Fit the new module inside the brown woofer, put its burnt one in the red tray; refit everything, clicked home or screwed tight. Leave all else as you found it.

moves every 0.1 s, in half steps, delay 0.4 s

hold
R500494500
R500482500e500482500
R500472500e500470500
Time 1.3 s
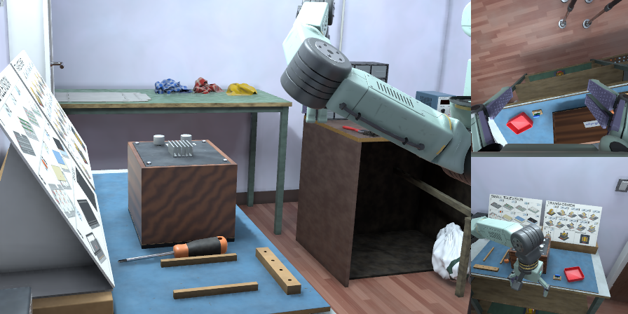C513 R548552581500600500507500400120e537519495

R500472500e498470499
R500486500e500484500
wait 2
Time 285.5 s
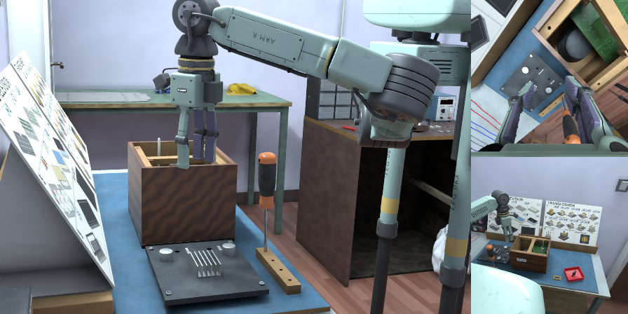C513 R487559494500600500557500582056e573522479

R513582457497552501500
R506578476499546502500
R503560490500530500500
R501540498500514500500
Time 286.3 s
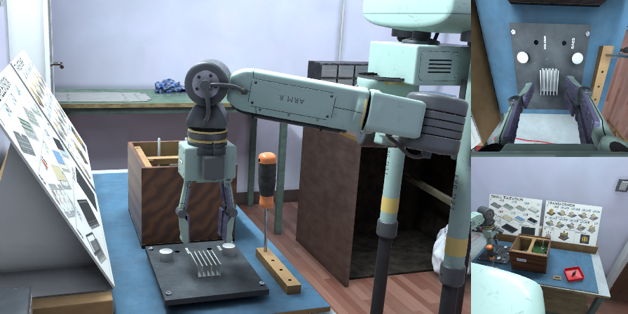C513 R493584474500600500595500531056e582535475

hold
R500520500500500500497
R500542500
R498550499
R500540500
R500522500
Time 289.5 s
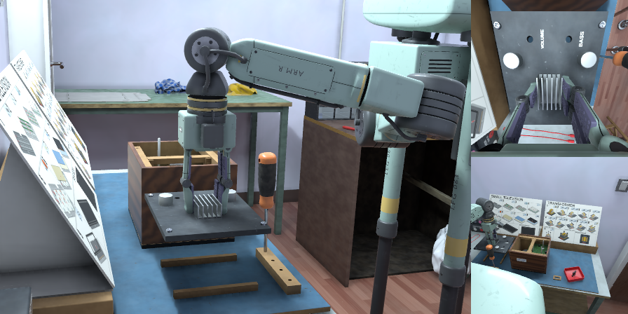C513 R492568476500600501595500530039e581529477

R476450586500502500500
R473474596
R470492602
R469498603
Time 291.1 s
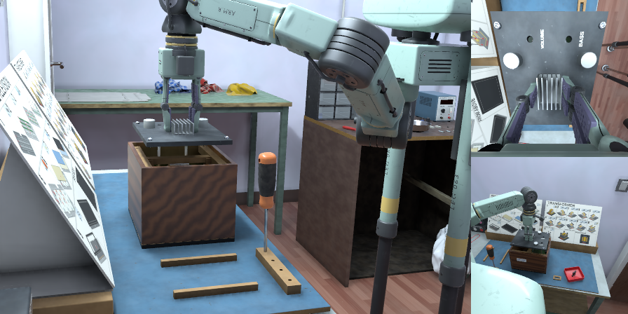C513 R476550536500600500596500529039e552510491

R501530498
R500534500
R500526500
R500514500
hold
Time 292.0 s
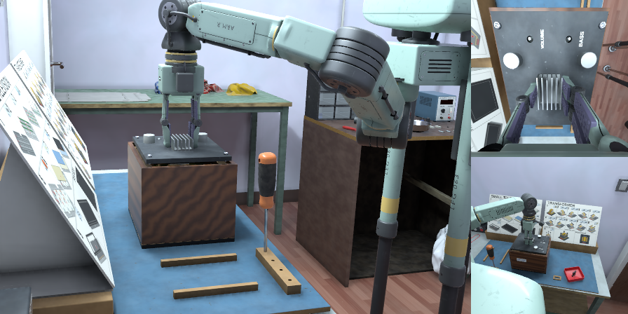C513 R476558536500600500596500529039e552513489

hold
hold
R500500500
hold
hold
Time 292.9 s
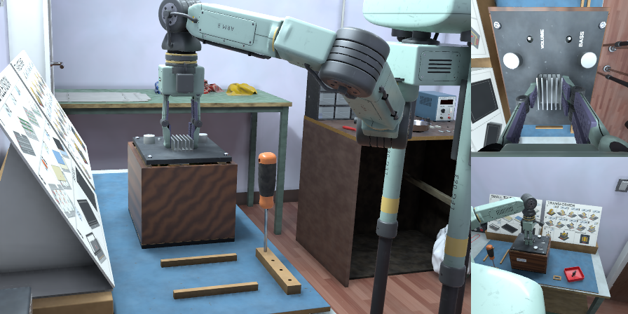C513 R476558536500600500596500529039e552513489

hold
hold
hold
R499496502
hold
R500500500
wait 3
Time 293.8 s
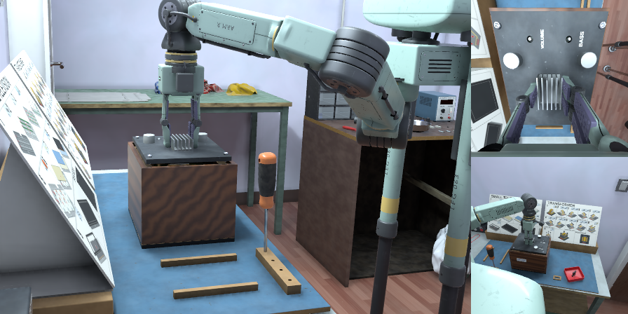C513 R476557536500600500596500529039e552513490

R502496501
hold
hold
hold
R500500500
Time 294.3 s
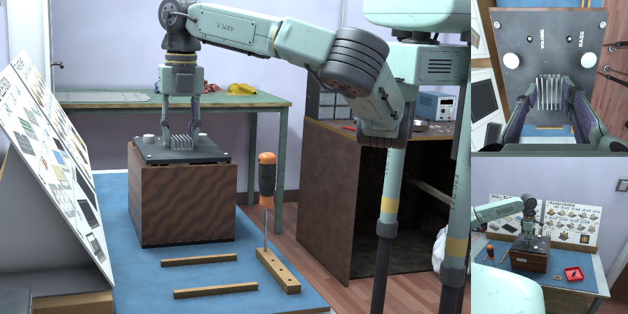C513 R476558536500600500596500529039e552513489

hold
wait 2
R500500500
R500504500
R500506500
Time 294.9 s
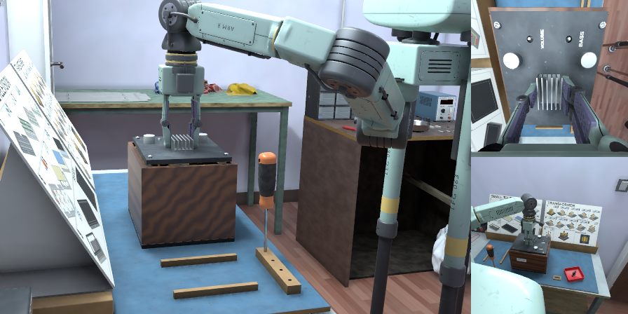C513 R476558536500600500596500529039e552513489

hold
R500500500
hold
hold
hold
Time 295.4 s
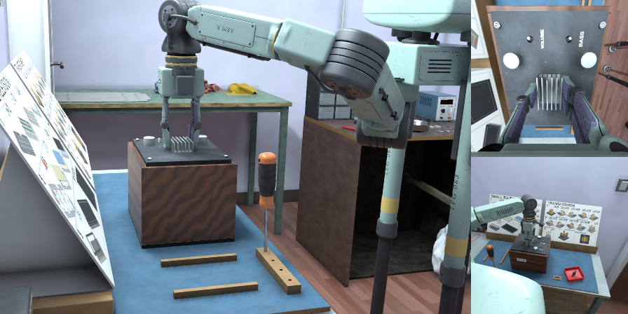C513 R476559536500600500596500529039e552514489

R500508500
R502516501
R502512501
R500506500
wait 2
R500506500498500499514
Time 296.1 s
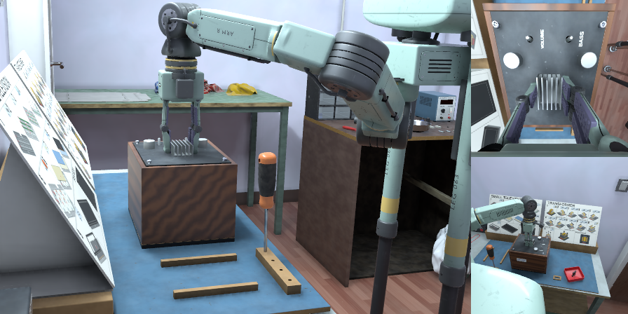C513 R476561536500600500596500529040e552515489

hold
hold
hold
hold
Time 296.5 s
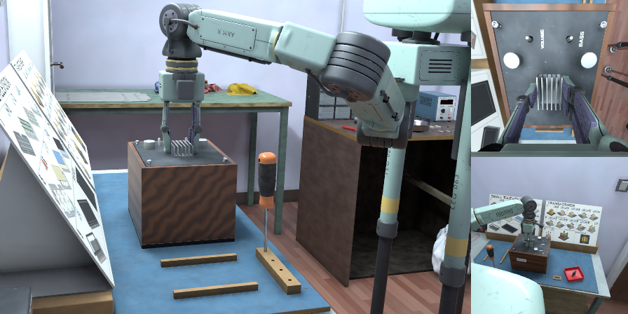C513 R476561536499600501596500529039e552515489

hold
hold
hold
hold
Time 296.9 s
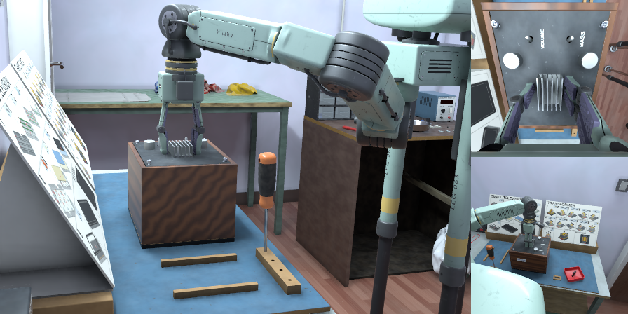C513 R476561536500600500596500529053e552515489

R501482498500500500503
R504460497500496500500
R515444488500476500500
R532444474500454500500e536478496
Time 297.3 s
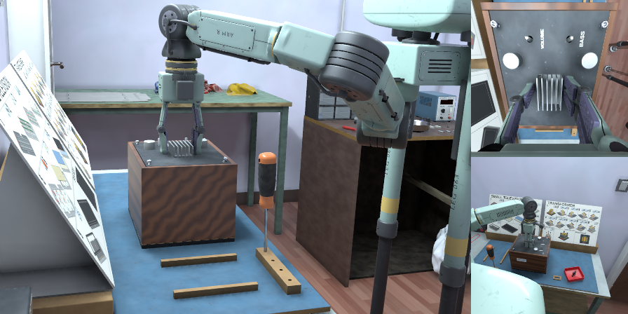C513 R476561536500600500596500529054e552515489

R554454452500434500500e563490483
R574470435500424500500e590490479
R582484428500420500500
R584492429500418500500e604498482
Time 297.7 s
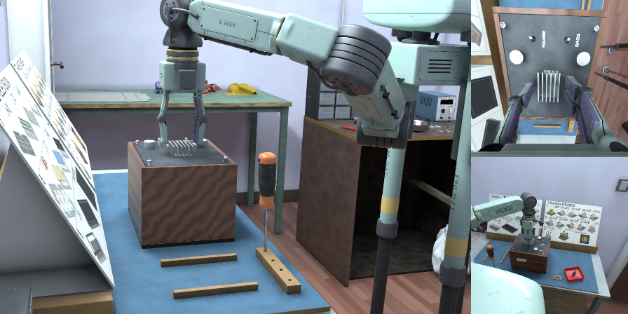C513 R478553534500600500592500540057e556510489

R587498428501418498500e598516481
R586500425501418498500e595522486
R585502427499418497500e591522493
R580500433499422497500e590512504
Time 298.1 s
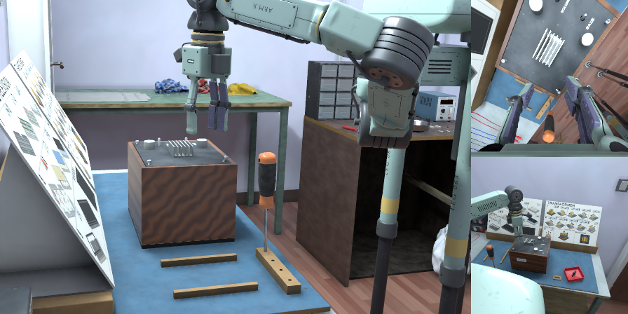C513 R494547520499600500556501583057e577509485

R567500445501436498500e573510506
R548500459501454498500e549510505
R525502477499476497500e524508501
R508502493498492499500
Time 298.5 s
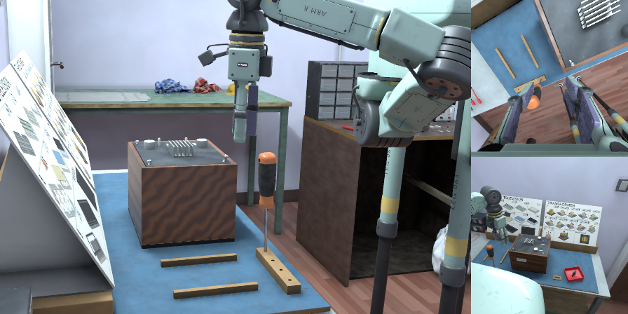C513 R511547504499600500498500600057e598513483

R500500500
hold
hold
R498512499
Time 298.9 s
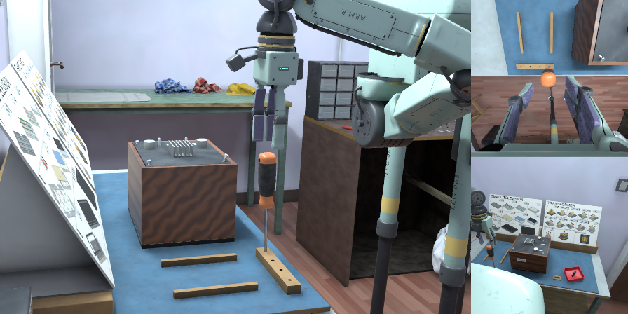C513 R520547497500600500470500595057e605515483

R496528498
R496548498
R498566499
R500576500
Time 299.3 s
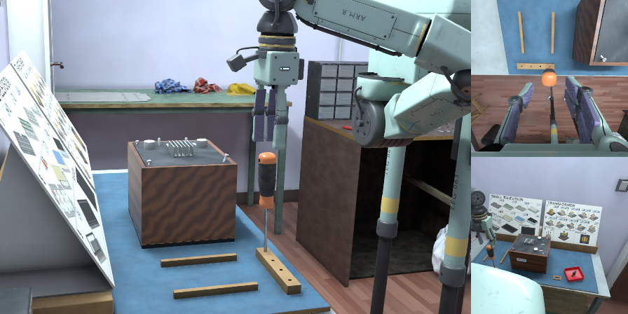C513 R520547497500600500470500595057e605515483

R500576500
R500566500
R500550500
R500532500
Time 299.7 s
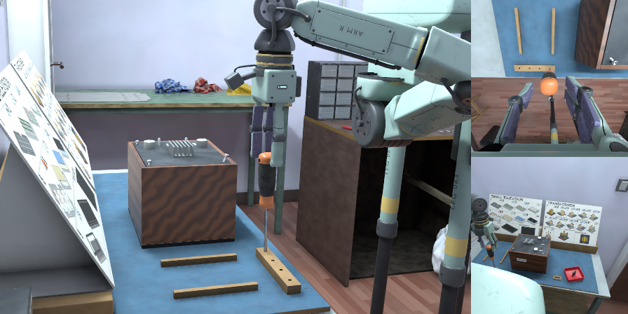C513 R519556497500600499470501595057e605519481

hold
hold
hold
hold
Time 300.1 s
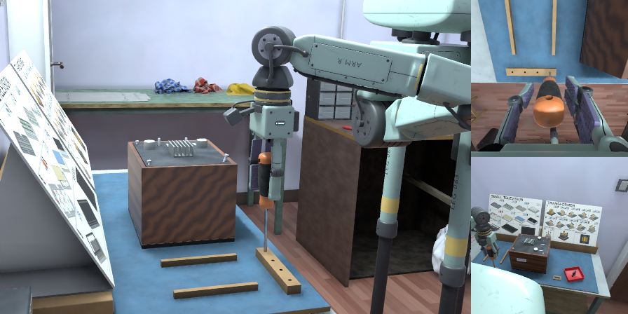C513 R519570497500600499470500595057e607525480

R500500500500500500460
R500500500500500500460
R500500500500500500460
R500500500500500500460
R500500500500500500460
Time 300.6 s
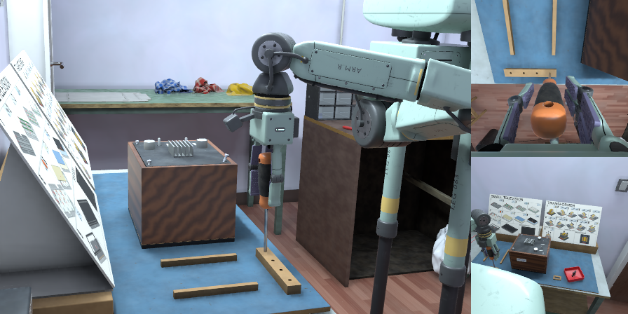C513 R519572497500600500470500595057e607526479

R500500500500500500462
hold
hold
hold
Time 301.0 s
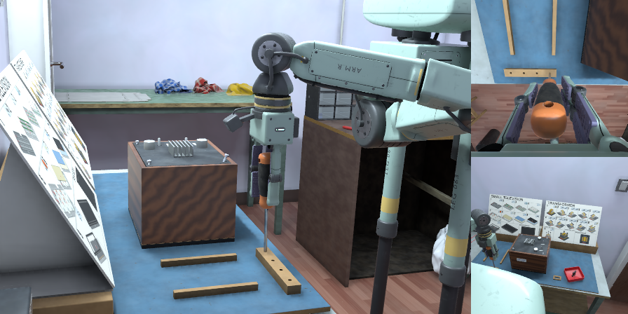C513 R519572497500600500470500595038e607526479

hold
hold
hold
R500476500
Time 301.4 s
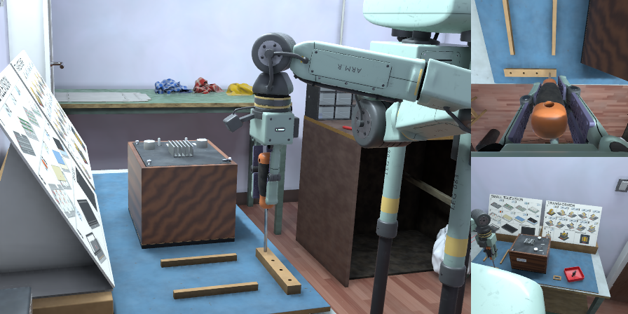C513 R519572497500600500470500595029e607526479

R500454500
R500442500
R500448500
R500466500
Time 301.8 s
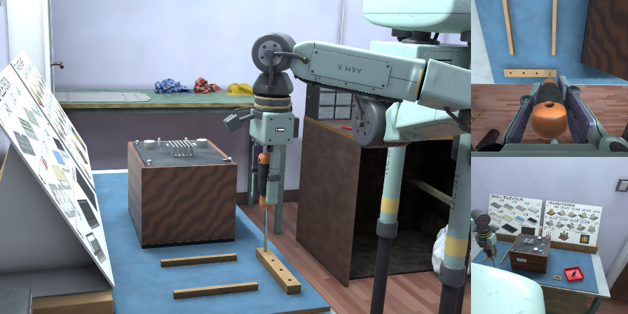C513 R519572497500600500470500595029e607526479

R500488500
hold
hold
R500482500500482500500
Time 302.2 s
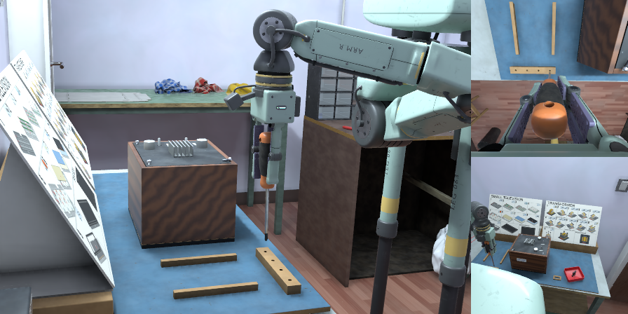C513 R519561497500600499470500595029e606521481

R499462502500460500500
R497442505500436500500e493460514
R493428510500420500500e478478504
R487422516500412500500e462486499
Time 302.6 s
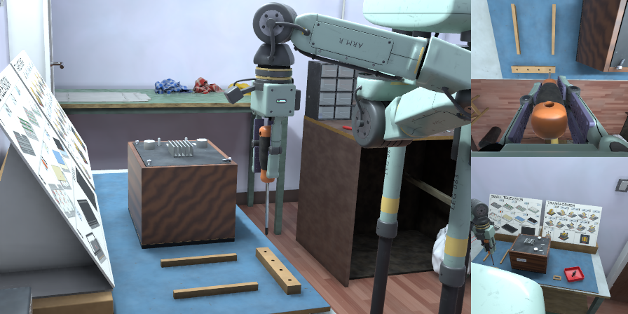C513 R519560497500600500470500595029e606520481

R481424524500410500500e451492495
R474430534500408500500e437496492
R467440542500408500500e432490496
R458450550500408500500e432478505
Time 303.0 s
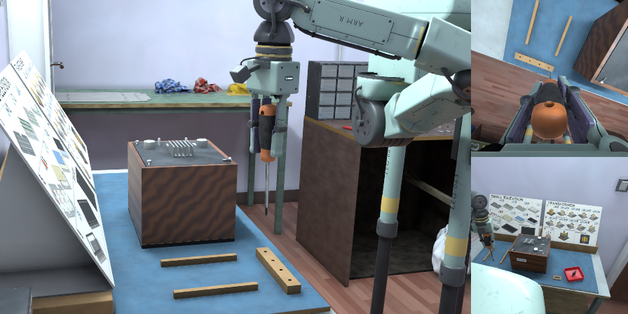C513 R519548498500600500433500574029e604514483

R455462556500410500500e434474511
R453474561500410500500e439474513
R453484561502412501500e444474516
R461494550502428501500e456482516
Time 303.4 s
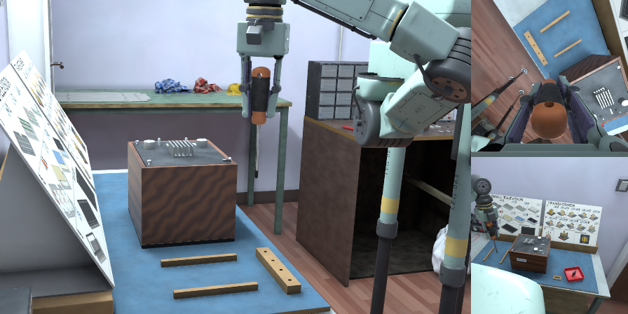C513 R513533505500600500401500517029e592512483

R470498536500446500500e472482515
R485500519499472502500
hold
hold
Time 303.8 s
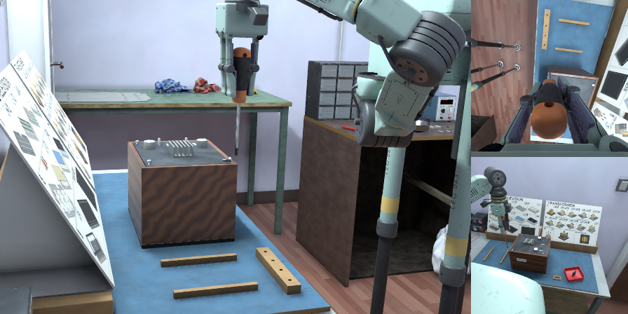C513 R503527519500600500415500447029e576505487

hold
R502486496501504498500
R507474490501512498500
R521482473500534500500
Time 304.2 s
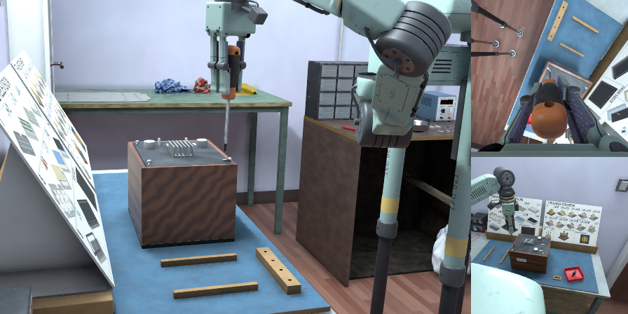C513 R500527523500600499426499433029e575503488

R536498451500560500500e535526480
R547514439500578500500e558526480
R552526435500586500500e567526483
R550542438500592500500e564538481
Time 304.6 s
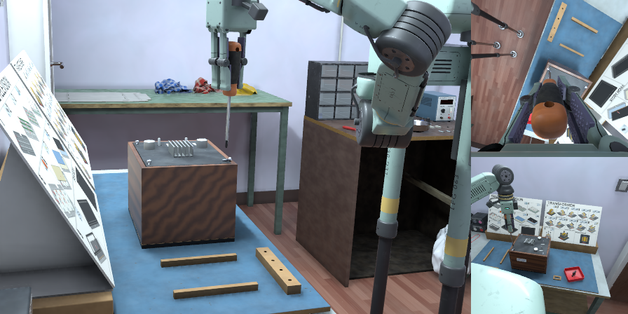C513 R501524522500600500423500436029e575503488

R544556446501594498500e555546481
R535570455499594497500e559534490
R527578465498594499500e564514502
R520582474500592500500e555514502
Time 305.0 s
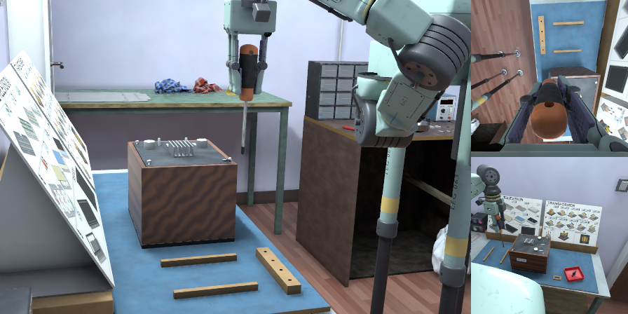C513 R510527509499600500401499483029e585509484

R514586482500592500500e543520500
R508584488500588500500e532522499
R505576496500578500500e518534491
R503558499500552500500e508536488
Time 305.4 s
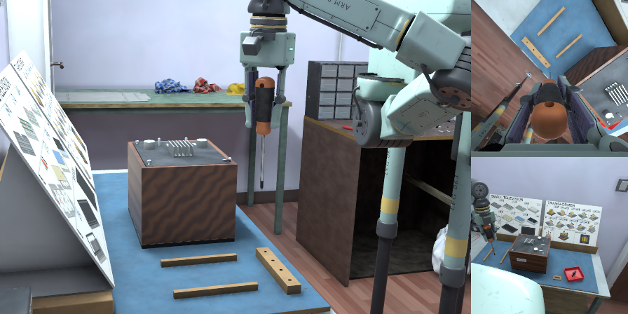C513 R518543499501600500418500557029e601517481

R500542500499526502500e508514497
R500520500499510502500e510498503
hold
hold
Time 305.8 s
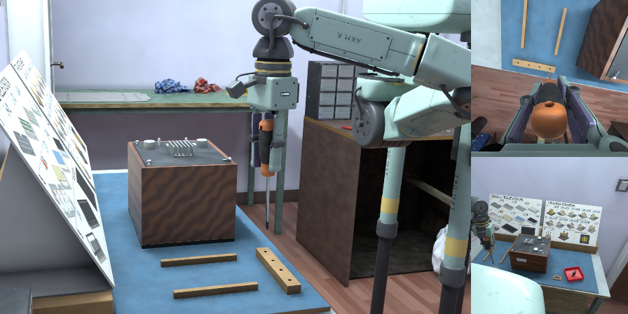C513 R520561497501600500464500593029e605523480

hold
R500510500
R500524500
R500528500
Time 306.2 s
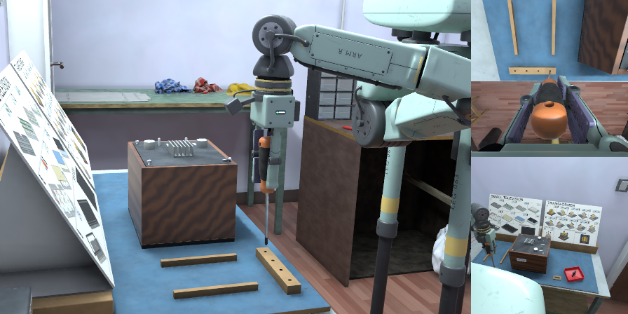C513 R520565497500600499471501596029e606523480

R500522500
R500512500
hold
hold
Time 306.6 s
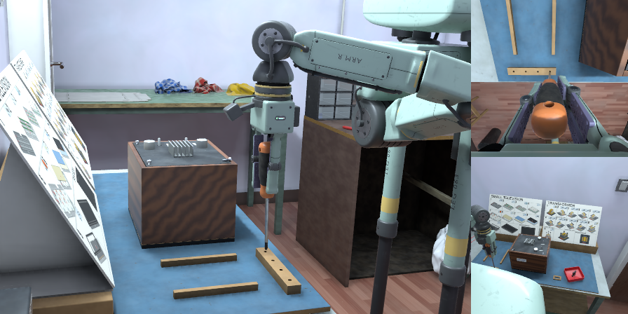C513 R519569497500600500471500596029e606525480

hold
R500506500
R500512500
R500510500
hold
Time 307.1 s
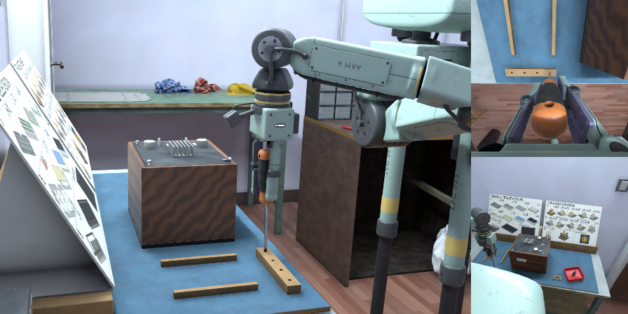C513 R519570497500600500471500596029e607526479

hold
R500500500501500498523
hold
hold
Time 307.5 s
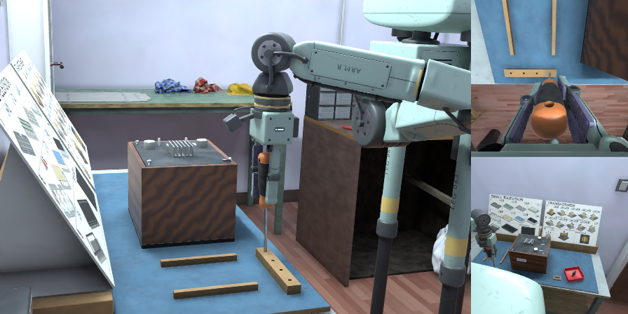C513 R519572497500600500471500596029e607526479

hold
hold
hold
hold
hold
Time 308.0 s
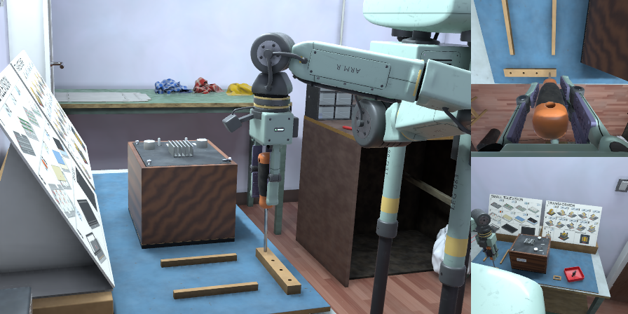C513 R519572497501600500471500596046e606526479

R500476500
R500448500
R500420500
R500404500
R500414500500506500500
